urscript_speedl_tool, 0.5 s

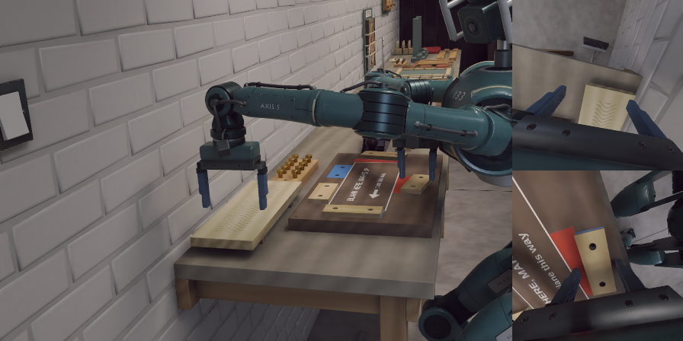R 377 462 1543, 1 100 -1, 88 -1 -47, 64. L -70 397 1211, 1 100 1, -95 0 30, 110. Base. Camera 523, -2 27 96, 100 6 0

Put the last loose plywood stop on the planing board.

speedl(in_tool([0.160, -0.160, -0.043, -0.03, -0.01, 1.10]), a=5) # right
rq_move(107) # right
speedl(in_tool([0.000, 0.000, 0.000, 0.00, 0.00, 0.00]), a=5) # left
rq_move(0) # left
set_base([0.000, 0.000, 0.000])
